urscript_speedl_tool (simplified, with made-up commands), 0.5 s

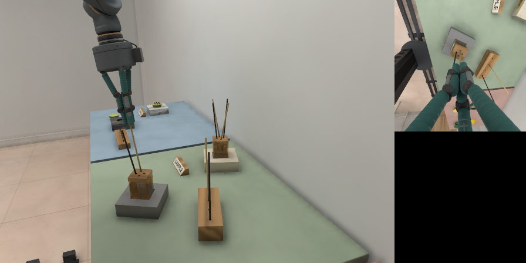R -192 249 749, 14 98 -12, 50 4 86, 3. Camera 505, -1 36 93, 100 3 0

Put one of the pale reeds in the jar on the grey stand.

speedl(in_tool([-0.004, -0.002, 0.084, -0.01, 0.03, 0.00]), a=5)
rq_move(255)
